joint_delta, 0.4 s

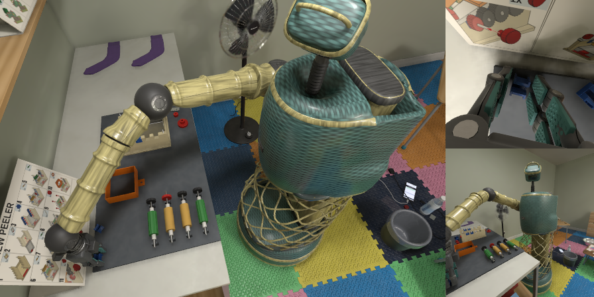R joints 109 -16 37 53 -34 -63 51, 875 235 34, 0 0 -100, -11 -99 0, 35. Torso joints 553. Base. Camera 434 568 1012, -9 -58 -81, -98 20 -4

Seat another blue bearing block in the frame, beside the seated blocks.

R499500500499500500500477 B500500500
